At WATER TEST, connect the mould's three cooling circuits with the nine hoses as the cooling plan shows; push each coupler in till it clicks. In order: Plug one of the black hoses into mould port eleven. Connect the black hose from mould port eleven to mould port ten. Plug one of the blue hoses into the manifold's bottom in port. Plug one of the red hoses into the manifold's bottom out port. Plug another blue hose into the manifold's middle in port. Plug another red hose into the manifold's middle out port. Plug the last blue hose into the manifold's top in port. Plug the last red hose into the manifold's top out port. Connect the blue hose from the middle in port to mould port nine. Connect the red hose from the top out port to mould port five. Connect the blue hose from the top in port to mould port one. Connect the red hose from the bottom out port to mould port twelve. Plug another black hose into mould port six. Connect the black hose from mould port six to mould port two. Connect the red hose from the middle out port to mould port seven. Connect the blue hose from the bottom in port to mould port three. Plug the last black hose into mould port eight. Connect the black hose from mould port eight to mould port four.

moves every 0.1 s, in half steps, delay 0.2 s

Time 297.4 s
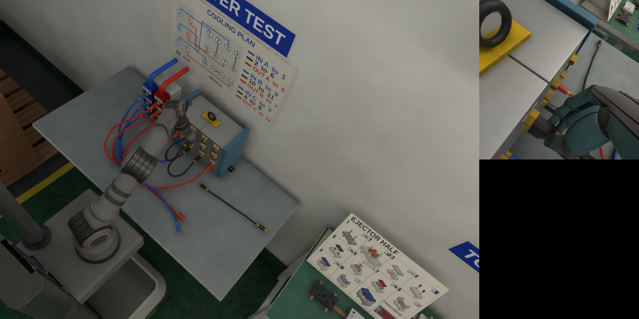C558 R508805455488588545570540441010t511528604i518551605m504549606e474730375

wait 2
Rt502519493i498487495m500493496
Rt501509497i499495498m499499498
Rt501498500i499503500m499506499
Rt500494501i500506501m499508500
Rt500493500i499506500m500508500
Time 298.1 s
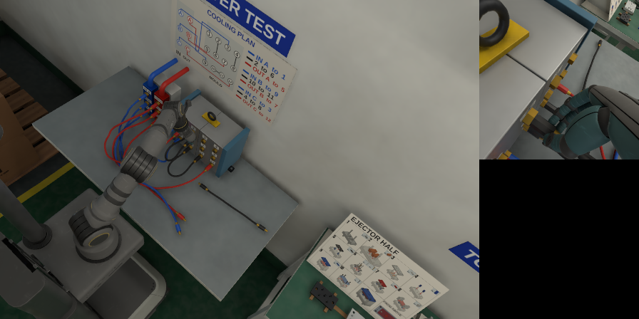C558 R508805455488588546570540441011t512527604i518552605m504550605e474730374

Rt500494500
Rt500498500i500502500m500502500
hold
R496490493i500499500
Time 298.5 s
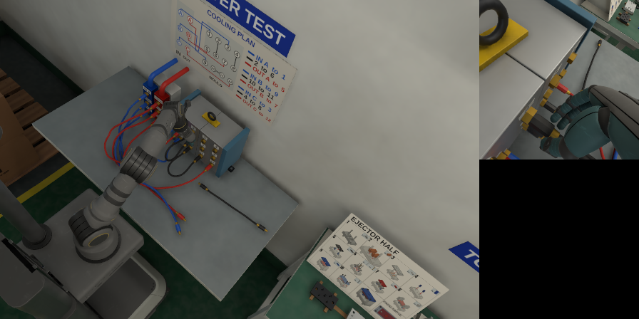C558 R507805454488588546570540441025t513521604i517558605m504558605e474730374

R488470481i500499500
R473454460497510497500
R456450437494524494500e457452458
R451464414490542493500e449452458
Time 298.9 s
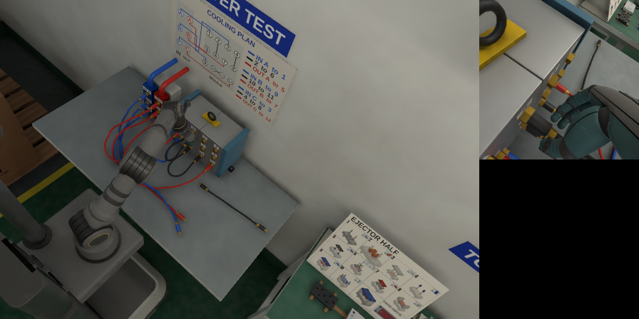C558 R506802453488588546570540441024t513521605i518557605m503558605e472726371

R456484393486556491500e449458461
R472502383482564490500e455470471
R489514381479568490500
R501520388479568492500
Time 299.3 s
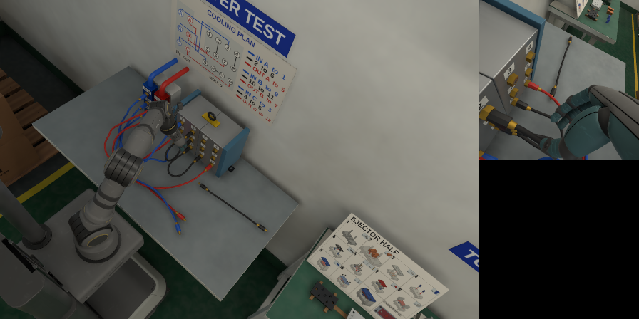C558 R498797437504591542554533423024t513521605i518557605m503558605e462718364

R508522396479568495500
R508526407479564498500e486500514
R507532421480558500500e470502532
R506536434483550500500e456506547
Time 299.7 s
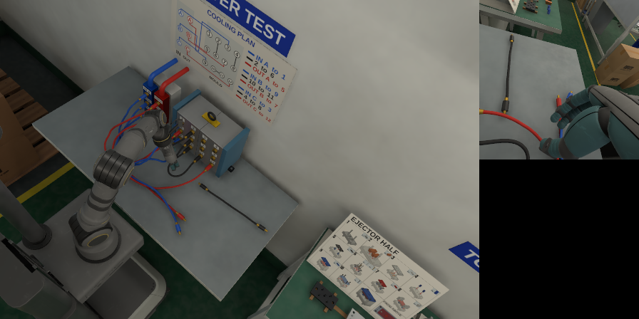C558 R499800417522594526520521404024t513521605i518557605m503558605e460717363

R507542441484548501500e456514558
R509558437483556502500e464530576
R511576434479562504500e477548591
R513592435479566504500e496566598
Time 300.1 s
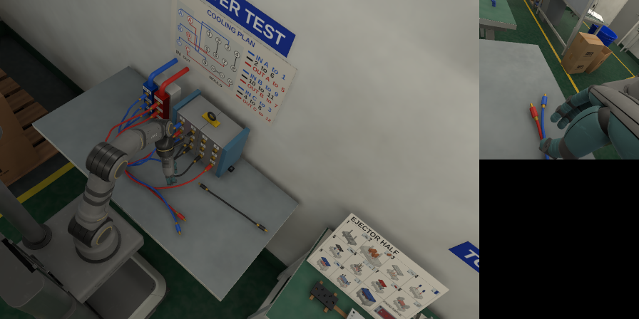C558 R499807404527596508488511401024t513521605i518557605m503558605e453719373

R513598441481562507500e513578592
R511594454487552507500e525576576
R508582468490538507500e528568556
R505564482493524504500e523554539
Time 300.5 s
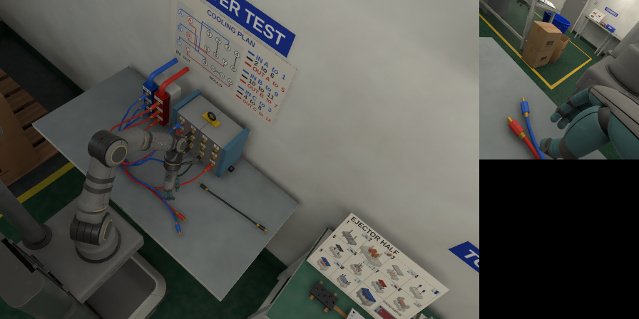C558 R501824393522596486451498413024t513521605i518557605m503558605e454732389

R502548490497514503500
R502528496
hold
R501502499500500500500
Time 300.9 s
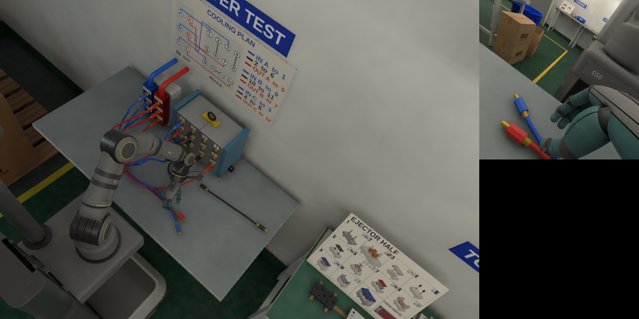C558 R502835389517596479438494422024t513521605i518557605m503558605e457740394

hold
hold
R524506482e503514509
R547514466e508530517
R560524456e515542522
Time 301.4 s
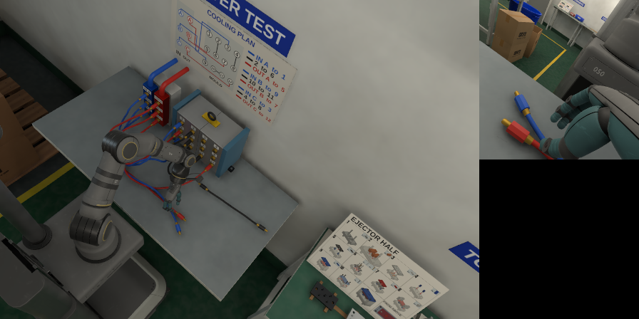C558 R502836389517596479438494422024t513521605i518557605m503558605e457740395

R556530460e524540516
R537536473
R517540486
R504538496
